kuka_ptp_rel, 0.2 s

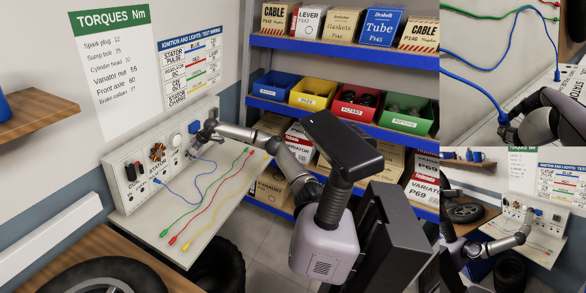R joints 112 61 77 66 -73 -67 -86, 606 -388 76, 45 -44 -78, 29 90 -34, 2, tips 13 30 104, 13 51 105, 6 38 53, -8 37 46. Torso joints 659. Base. Camera 234 553 810, 20 -80 -56, -97 -25 1

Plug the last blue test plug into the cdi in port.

PTP_REL {A1 -0.44, A2 -1.11, A3 0.02, A4 -1.97, A5 0.58, A6 0.05, A7 -0.96}
GRIP(0.1)
